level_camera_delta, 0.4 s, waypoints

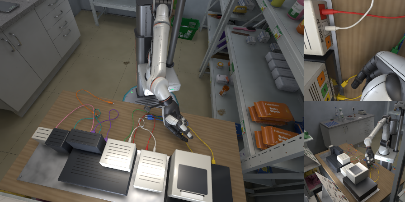R 207 688 267, 68 13 -72, -5 99 12, 26, tips 21 34 177, 22 99 179, 9 62 106, -14 57 94, -30 55 84. Base. Camera 810, 5 82 57, 100 -5 0

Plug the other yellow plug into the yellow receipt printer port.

R514502513506480551519t500487500i500513500m500500500r500500500l500500500 B500500500
